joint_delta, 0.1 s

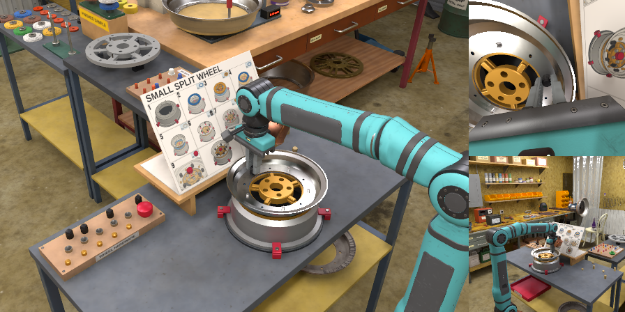R joints -17 -5 104 0 81 93, 579 157 105, 0 0 -100, 97 24 0, 17. Base. Camera -378 736 986, 70 -38 -60, -46 -89 2

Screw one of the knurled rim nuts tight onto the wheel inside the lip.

R500500500500499439492 B500500500
